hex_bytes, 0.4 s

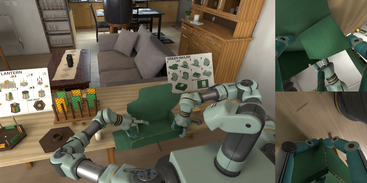R 259 784 721, -5 100 -1, -76 -4 -65, 11, tips 0 -14 144, 13 6 143, -11 5 144. L 25 740 738, 77 56 30, -28 -12 95, 111, tips 0 64 147, 55 -32 146, -55 -31 147. Base. Camera 1605, 1 56 83, 100 -1 0

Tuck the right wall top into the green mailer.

7FB7FE803800800800FFF8007FA8057EA7FA80680F7FD7F97FB83B7568008008007878007417F85448E787691189F7F4800800800
